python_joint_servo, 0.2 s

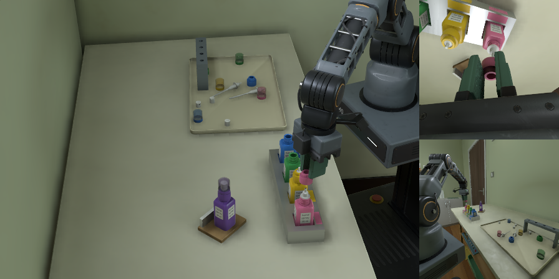R joints -40 38 68 -2 71 -149, 493 360 168, 5 0 -100, -16 99 0, 18. Torso joints 408. Base. Camera 1086 1373 1082, -27 -76 -58, -93 36 -3
arm.servo_j([-0.702, 0.667, 1.189, -0.031, 1.246, -2.594])
arm.gripper.move(0.018)
torso.move(0.408)
base.move(0.000, 0.000, 0.000)

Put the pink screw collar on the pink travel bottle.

arm.servo_j([-0.707, 0.684, 1.184, -0.028, 1.230, -2.619])
arm.gripper.move(0.000)
